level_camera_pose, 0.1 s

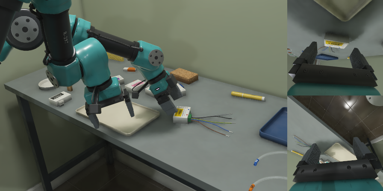R -123 480 803, 22 97 5, -97 22 -12, 94. L 61 564 1004, 48 87 -13, 27 -1 96, 94. Camera 1405, -4 46 88, 100 8 0
R469620451522597505403522488094 L515641501548587487527499596094

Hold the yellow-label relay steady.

L511632500544589488527500596094
